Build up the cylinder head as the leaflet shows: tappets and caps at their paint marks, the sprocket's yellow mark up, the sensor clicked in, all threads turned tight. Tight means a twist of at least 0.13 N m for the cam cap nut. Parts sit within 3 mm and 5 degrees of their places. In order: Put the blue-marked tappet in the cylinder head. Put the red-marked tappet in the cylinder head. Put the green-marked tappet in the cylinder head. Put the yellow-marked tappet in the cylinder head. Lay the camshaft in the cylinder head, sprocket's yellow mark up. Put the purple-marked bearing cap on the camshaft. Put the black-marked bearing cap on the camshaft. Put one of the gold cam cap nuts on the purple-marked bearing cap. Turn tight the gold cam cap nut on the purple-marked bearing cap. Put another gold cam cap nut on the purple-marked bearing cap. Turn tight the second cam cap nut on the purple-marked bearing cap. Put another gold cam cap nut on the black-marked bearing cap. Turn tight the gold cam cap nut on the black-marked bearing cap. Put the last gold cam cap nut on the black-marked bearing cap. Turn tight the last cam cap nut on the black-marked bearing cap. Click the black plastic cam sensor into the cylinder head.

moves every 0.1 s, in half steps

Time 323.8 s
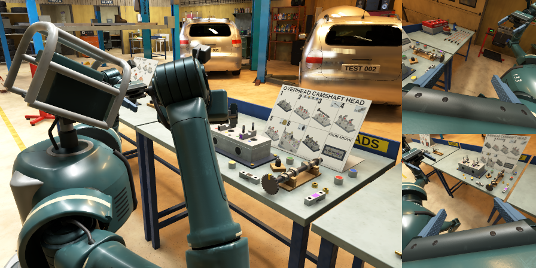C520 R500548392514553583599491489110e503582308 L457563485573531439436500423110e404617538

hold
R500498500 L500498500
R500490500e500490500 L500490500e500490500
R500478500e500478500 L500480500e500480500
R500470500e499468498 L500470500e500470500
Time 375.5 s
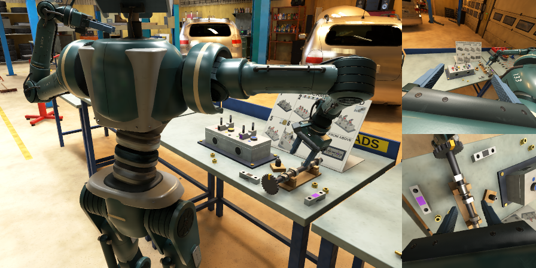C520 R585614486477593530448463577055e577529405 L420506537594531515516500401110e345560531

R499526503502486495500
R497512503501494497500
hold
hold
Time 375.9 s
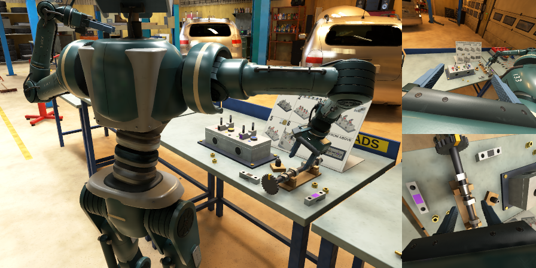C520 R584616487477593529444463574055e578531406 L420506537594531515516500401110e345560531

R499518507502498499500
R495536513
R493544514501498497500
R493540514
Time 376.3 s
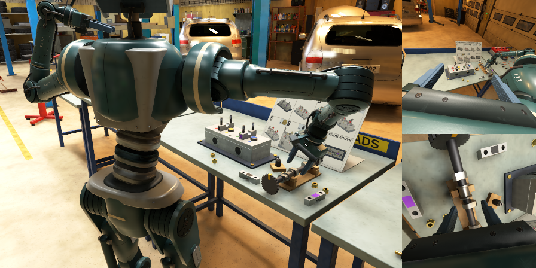C520 R583623489478593530443463573055e579534408 L420506537594531515516500401110e345560531

R492536512
R493530510
R496518506
hold
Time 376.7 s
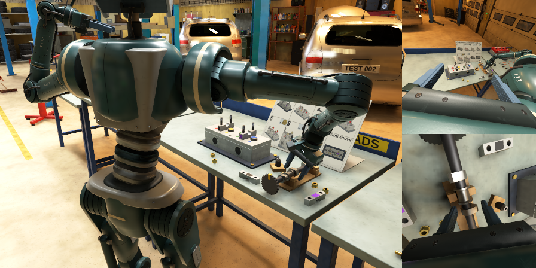C520 R582629491478593530443463573055e580539411 L420506537594531515516500401110e345560531

hold
R500498500500500500463
hold
hold
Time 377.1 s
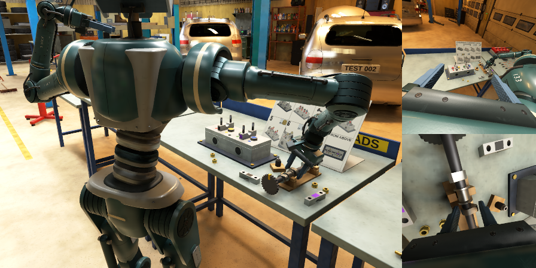C520 R582629491478593530443463573044e580539411 L420506537594531515516500401110e345560531

R500500500
hold
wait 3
R500478500
R499454503500502500500
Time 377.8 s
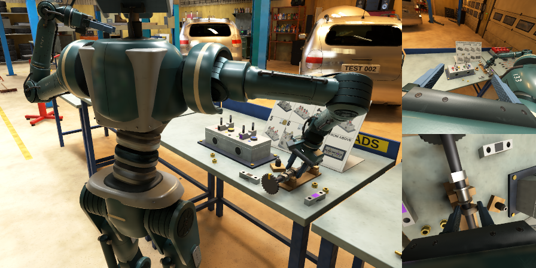C520 R582628490478593529443464574037e580538411 L420506537594531515516500401110e345560531

R491424524504512498500
R480408538504522498500
R469418553504528500500
R466438561503532501500
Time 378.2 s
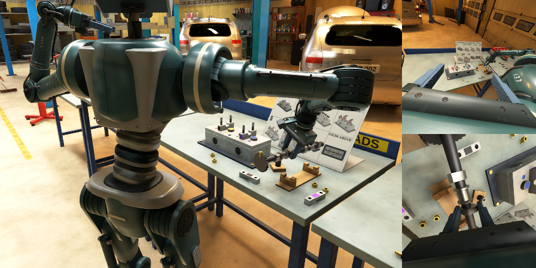C520 R579612498484593533454463581037e579535409 L420506537594531515516500401110e345560531

R463450563503534501500
R464448562504534500500
R464450560504534500500
R464450562503534501500
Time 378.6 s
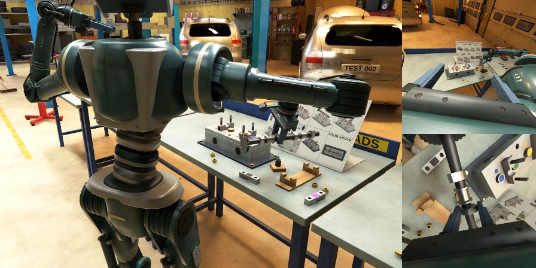C520 R571603511493592538477461589037e582541416 L420506537594531515516500401110e345560531

R463454563503534501500
R463458563504534498500e511536572
R463462563504534498500e508534580
R463464563504534500500e502534587
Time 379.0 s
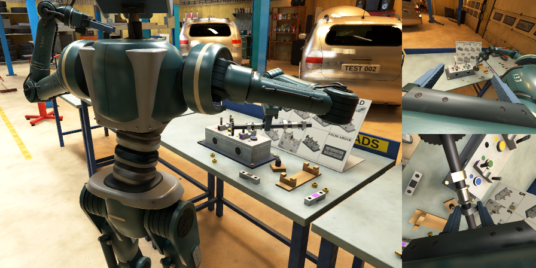C520 R562594527506591540505460591037e584550432 L420506537594531515516500401110e345560531

R463468563504534500500e495532592
R461474564503534501500e491526596
R459478565503534501500
R460482566504534498500
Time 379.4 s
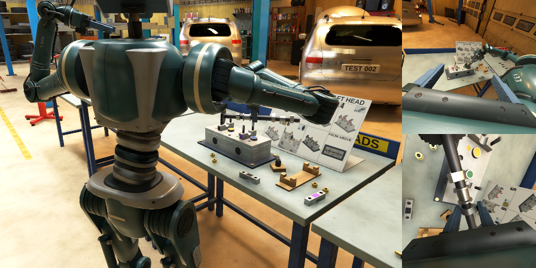C520 R554590541516591539530458586037e582556453 L420506537594531515516500401110e345560531

R460486566504534498500
R460492566504534500500
R460496566504534500500
R457498565504534498500
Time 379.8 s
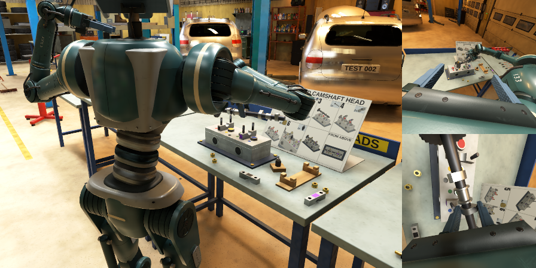C520 R545591556526590535551457574037e573560474 L420506537594531515516500401110e345560531

R456500568504534498500
R457500565504532500500e448486578
R461500559504530500500e453474567
R468502550504526498500e459468556
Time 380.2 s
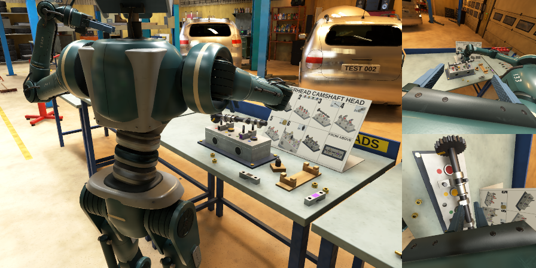C520 R537591569534589530566455560023e561558492 L420506537594531515516500401110e345560531

R482526532500516500500e471486533
R495524513e488500512
hold
hold
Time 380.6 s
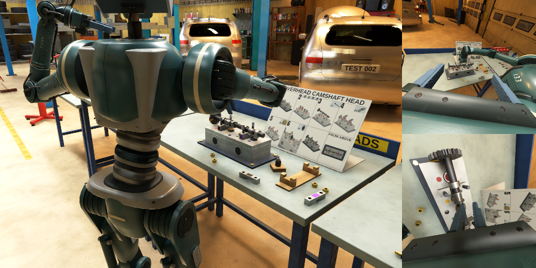C520 R535594573536589528570455555018e557556496 L420506537594531515516500401110e345560531

R499500498500500500500
R500502500
hold
R498502496502500499526
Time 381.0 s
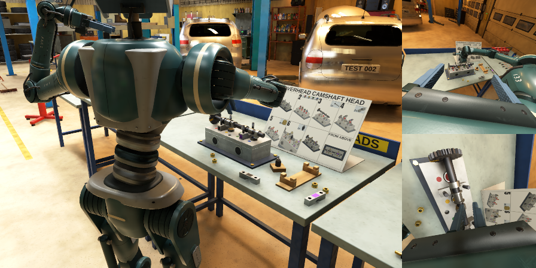C520 R534594573536589528570454555018e557556496 L420506537594531515516500401110e345560531

R493508485506502495500
R490516472510502489500e514500487
R487522462515502484500e520486486
R491524465515504484500e517482490
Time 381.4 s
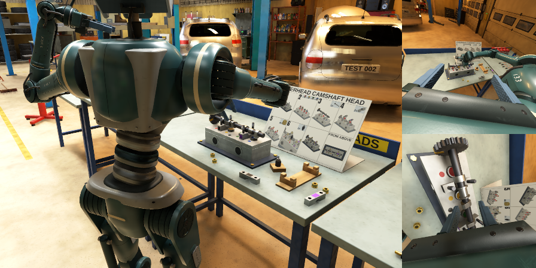C520 R532598567544582535566443549044e560556494 L420506537594531515516500401110e345560531

R499526478508502490500e508496494
R505522496504500494500e503504497
R504514500
hold
